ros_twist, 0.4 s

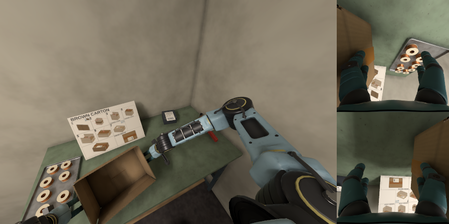R 504 -133 130, 44 17 -88, -25 97 6, 112, tips 18 -66 131, 19 65 131, -19 65 131, -19 -66 131. L 415 270 131, 48 4 -88, -18 98 -6, 112, tips 19 66 131, 19 -66 131, -19 -66 131, -19 66 131. Base. Head -27 38. Camera 130 -39 740, 69 -36 -62, -46 -89 0

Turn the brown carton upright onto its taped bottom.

right_twist: {linear: {x: 0.031, y: 0.058, z: -0.042}, angular: {x: -0.17, y: 0.70, z: 0.08}}
right_gripper: {position: 0.112}
right_thumb: {thumb_x: 0.000, thumb_y: 0.000, thumb_z: 0.000}
right_index: {index_x: 0.000, index_y: 0.000, index_z: 0.000}
right_middle: {middle_x: 0.000, middle_y: 0.000, middle_z: 0.000}
right_ring: {ring_x: 0.000, ring_y: 0.000, ring_z: 0.000}
left_twist: {linear: {x: -0.001, y: 0.051, z: -0.041}, angular: {x: -0.19, y: 0.68, z: 0.07}}
left_gripper: {position: 0.112}
left_thumb: {thumb_x: 0.000, thumb_y: 0.000, thumb_z: 0.000}
left_index: {index_x: 0.000, index_y: 0.000, index_z: 0.000}
left_middle: {middle_x: 0.000, middle_y: 0.000, middle_z: 0.000}
left_ring: {ring_x: 0.000, ring_y: 0.000, ring_z: 0.000}
cmd_vel: {linear: {x: 0.000, y: 0.000}, angular: {z: 0.000}}
head: {pan: 0.00, tilt: 0.00}
